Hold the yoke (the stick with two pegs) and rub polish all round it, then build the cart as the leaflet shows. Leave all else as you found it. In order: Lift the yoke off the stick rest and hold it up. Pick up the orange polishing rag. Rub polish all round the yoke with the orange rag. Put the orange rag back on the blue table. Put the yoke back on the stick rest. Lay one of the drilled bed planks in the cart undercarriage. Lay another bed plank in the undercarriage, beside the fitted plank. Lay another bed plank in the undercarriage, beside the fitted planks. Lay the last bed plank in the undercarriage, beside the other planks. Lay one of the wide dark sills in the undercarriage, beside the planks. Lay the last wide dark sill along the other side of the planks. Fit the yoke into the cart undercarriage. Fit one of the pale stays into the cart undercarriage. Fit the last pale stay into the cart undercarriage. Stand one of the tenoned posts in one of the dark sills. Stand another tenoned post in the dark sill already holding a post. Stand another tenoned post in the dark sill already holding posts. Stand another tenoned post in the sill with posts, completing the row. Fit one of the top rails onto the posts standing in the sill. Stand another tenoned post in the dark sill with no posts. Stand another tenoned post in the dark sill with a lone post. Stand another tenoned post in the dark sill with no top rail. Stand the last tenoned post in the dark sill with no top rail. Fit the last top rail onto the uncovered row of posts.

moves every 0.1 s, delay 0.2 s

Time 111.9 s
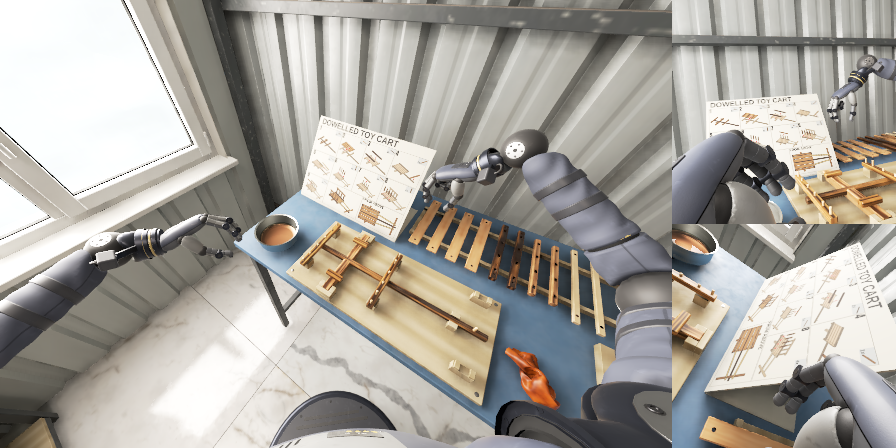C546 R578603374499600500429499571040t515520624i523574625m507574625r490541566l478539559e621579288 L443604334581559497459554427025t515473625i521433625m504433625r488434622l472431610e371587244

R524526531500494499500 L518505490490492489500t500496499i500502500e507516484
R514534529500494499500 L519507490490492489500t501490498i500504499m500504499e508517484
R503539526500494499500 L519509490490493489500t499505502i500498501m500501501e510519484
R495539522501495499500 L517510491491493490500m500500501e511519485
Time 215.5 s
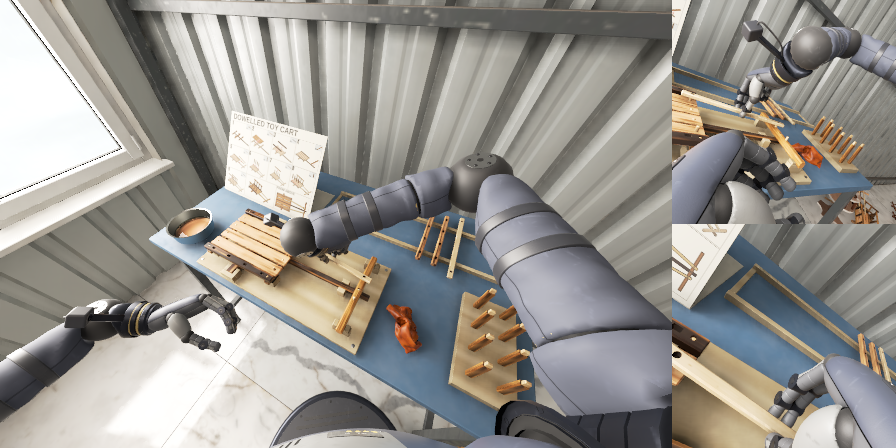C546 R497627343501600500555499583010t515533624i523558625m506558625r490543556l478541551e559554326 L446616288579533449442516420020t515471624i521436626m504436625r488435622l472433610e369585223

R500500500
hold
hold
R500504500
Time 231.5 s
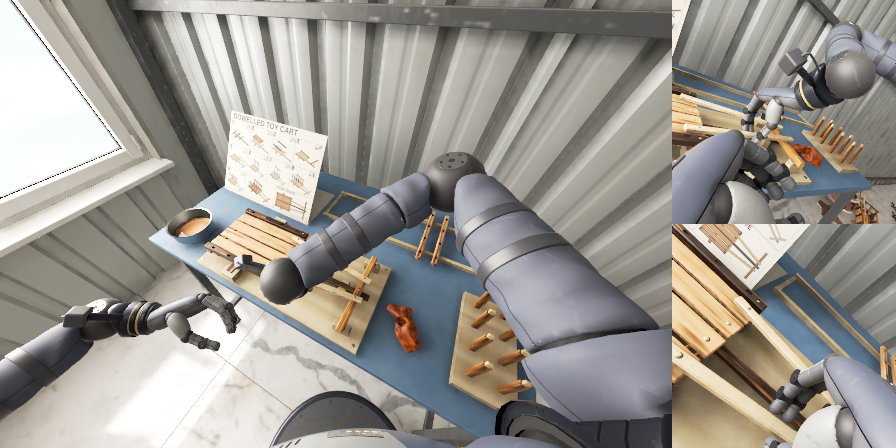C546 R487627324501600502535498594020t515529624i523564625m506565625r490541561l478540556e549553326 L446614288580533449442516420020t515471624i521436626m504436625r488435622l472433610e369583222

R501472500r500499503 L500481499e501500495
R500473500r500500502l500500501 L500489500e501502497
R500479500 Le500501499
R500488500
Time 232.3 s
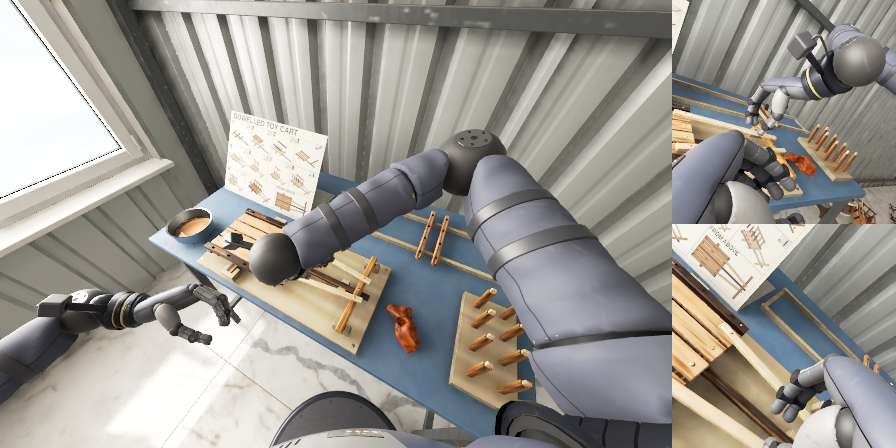C546 R487613324501600502535498594020t515529624i523564625m506565625r490540566l479539560e551545325 L446606288579533449442516420020t515471624i521436626m504436625r488435622l472433610e368582221

B500500509
B501500519
B501500530
R499500500 L499500499 B501500540
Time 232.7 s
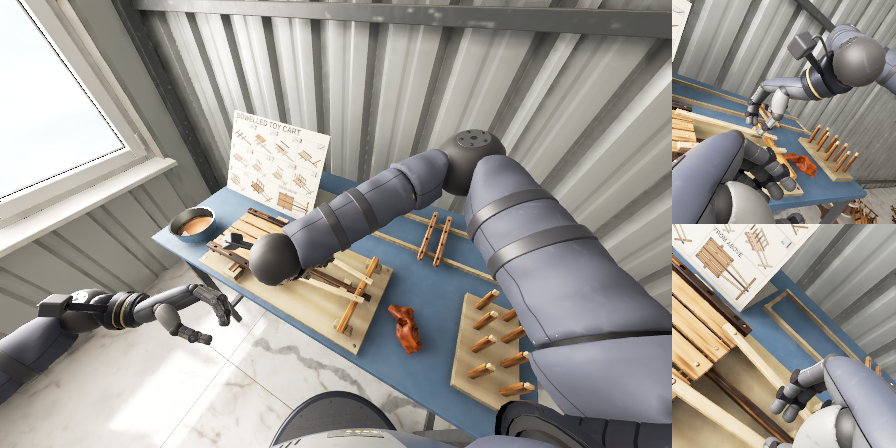C546 R487613324501600502535498594020t515529624i523564625m506565625r490540566l479539560e550545325 L446606288579533449442516420020t515471624i521436626m504436625r488435622l472433610e368582221

B501500548
B501500555
B501500562
B502500568
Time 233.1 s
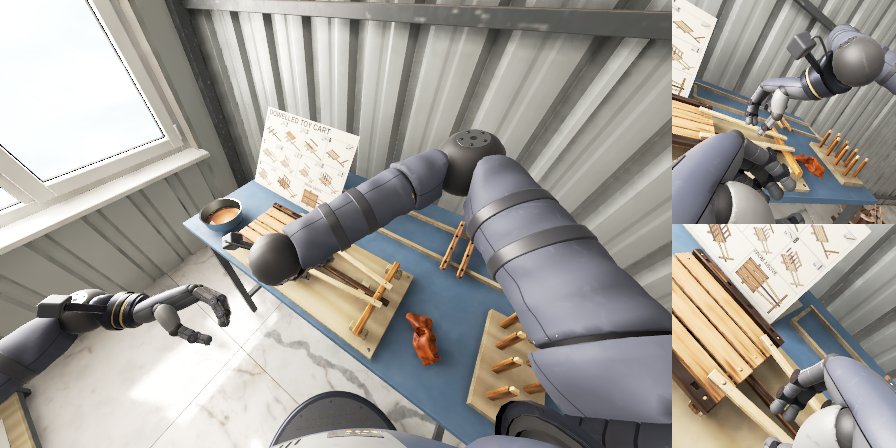C546 R487613324501600502535498594020t515529624i523564625m506565625r490540566l479539560e550545325 L446606288579533449442516420020t515471624i521436626m504436625r488435622l472433610e368582221

R499500499 B502500573
L499500499 B502500576
B502500579
B502500580
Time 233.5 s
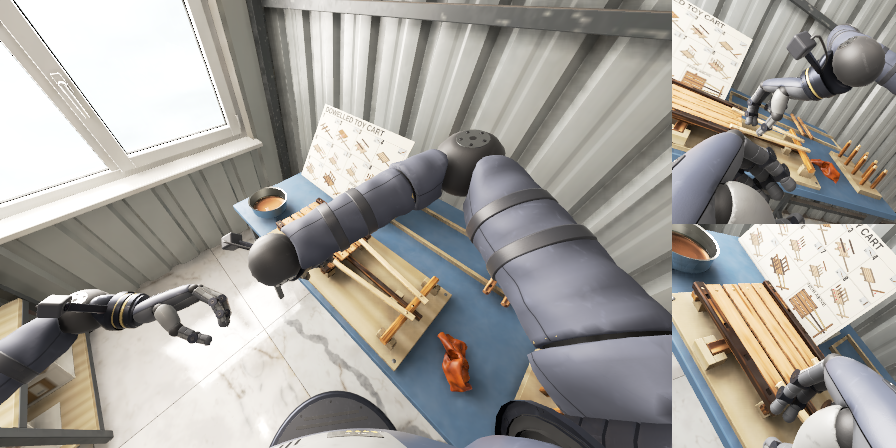C546 R487614324501600501535498594020t515529624i523564625m506565625r490540566l479539560e553545324 L446606288580533449442516420020t515471624i521436626m504436625r488435622l472433610e369582224

B502500580
B502500578
B502500575
B501500570
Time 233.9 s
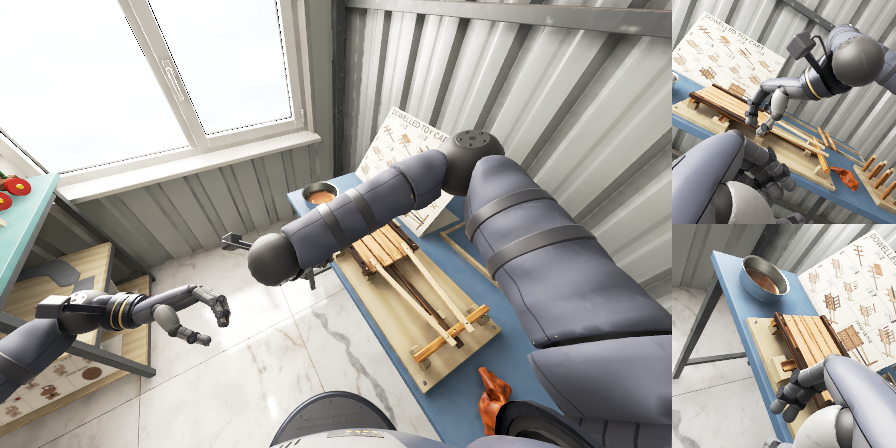C546 R487614324501600502535498594020t515529624i523564625m506565625r490540566l479539560e550545325 L446606288579533449442516420020t515471624i521436626m504436625r488435622l472433610e368582220

B501500565
L501500500 B501500559
B502500551
R501500501 B501500543
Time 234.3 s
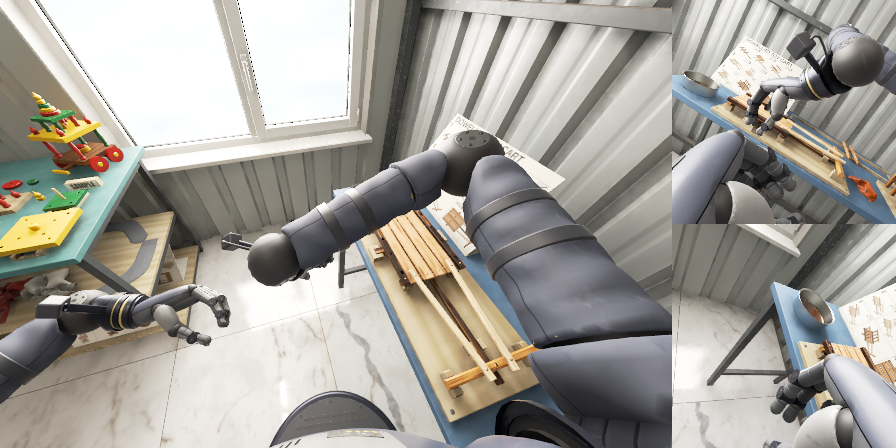C546 R487614324501600502535498594020t515529624i523564625m506565625r490540566l479539560e550545326 L446606288580533449442516420020t515471624i521436626m504436625r488435622l472433610e369582221

B501500534
L501499500 B501500524
B500500514
R502500500 L502500501 B501500505
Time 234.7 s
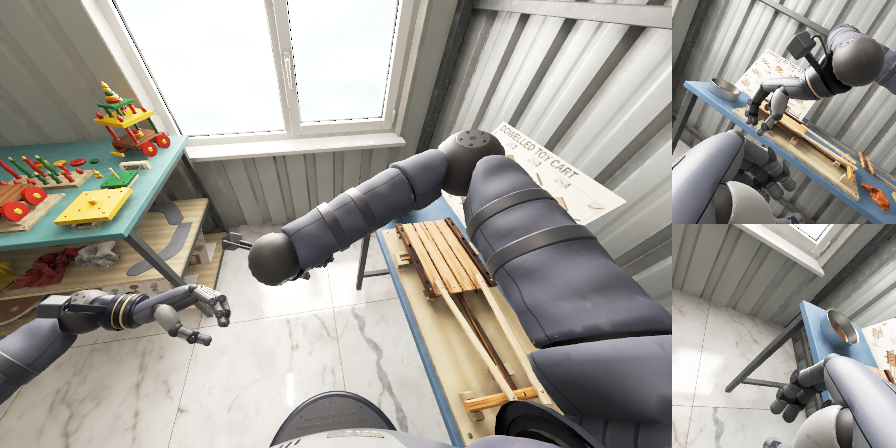C546 R487613324501600502535498594020t515529624i523564625m506565625r490540566l479539560e551545325 L446606288580533449442516420020t515471624i521436626m504436625r488435622l472433610e369582222

B506500500
B513500499
B522500500
B530500500
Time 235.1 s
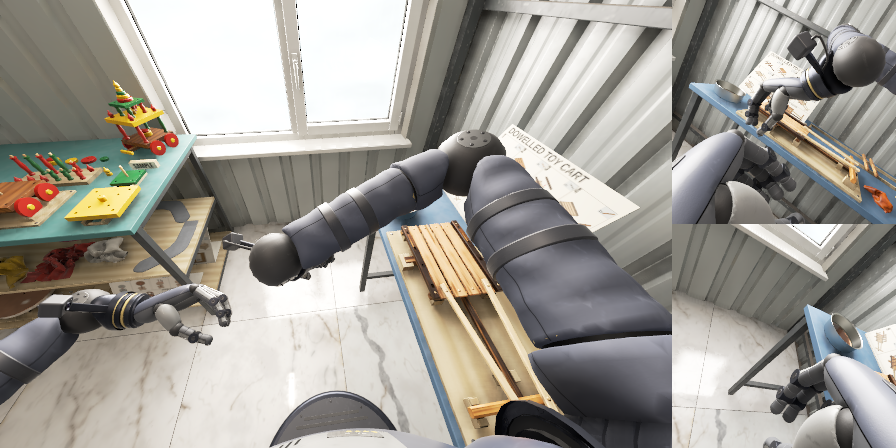C546 R487613324501600502535498594020t515529624i523564625m506565625r490540566l479539560e550545326 L446606288579533449442516420020t515471624i521436626m504436625r488435622l472433610e368582222

B538500500
B545500500
B551500500
B557500500
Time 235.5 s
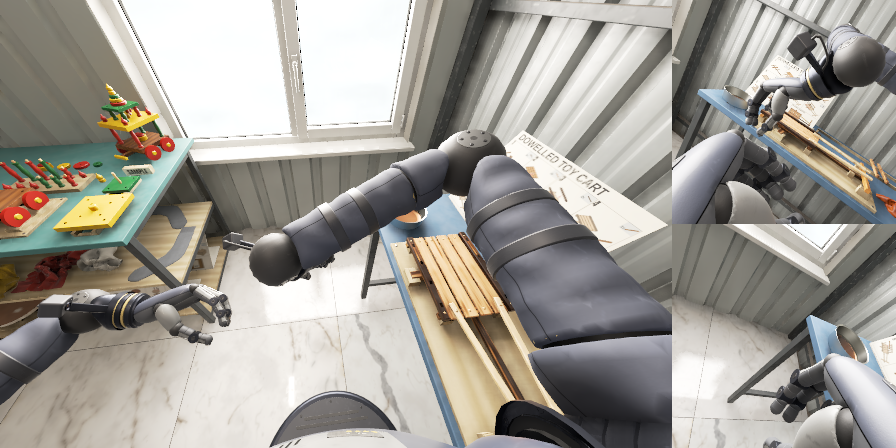C546 R487613324501600502535498594020t515529624i523564625m506565625r490540566l479539560e551545326 L446606288580533449442516420020t515471624i521436626m504436625r488435622l472433610e368582221

B561500500
B565500500
R500500501 B568500500
B570500500
